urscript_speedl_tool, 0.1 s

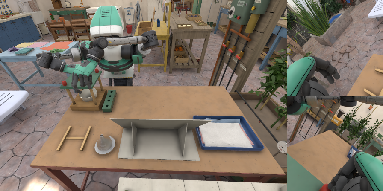R -362 438 705, 28 95 14, 94 -30 14, 0, tips 21 43 80, 18 45 123, 6 44 75, -10 40 66, -22 38 59. L -295 369 517, -12 98 -18, 50 21 84, 43, tips 15 -18 124, 24 -76 126, 6 -76 126, -10 -40 66, -22 -40 59. Base. Camera 696, -2 63 77, 100 3 0

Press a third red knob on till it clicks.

speedl(in_tool([-0.002, -0.006, 0.019, 0.00, 0.00, 0.00]), a=5) # right
rq_move(255) # right
set_thumb([0.000, 0.000, 0.000]) # right
set_index([0.000, 0.000, 0.000]) # right
set_middle([0.000, 0.000, 0.000]) # right
set_ring([0.000, 0.000, 0.000]) # right
set_little([0.000, 0.000, 0.000]) # right
speedl(in_tool([0.000, 0.000, 0.000, 0.00, 0.00, 0.00]), a=5) # left
rq_move(143) # left
set_thumb([0.000, 0.000, 0.000]) # left
set_index([0.000, 0.000, 0.000]) # left
set_middle([0.000, 0.000, 0.000]) # left
set_ring([0.000, 0.000, 0.000]) # left
set_little([0.000, 0.000, 0.000]) # left
set_base([0.000, 0.000, 0.00])
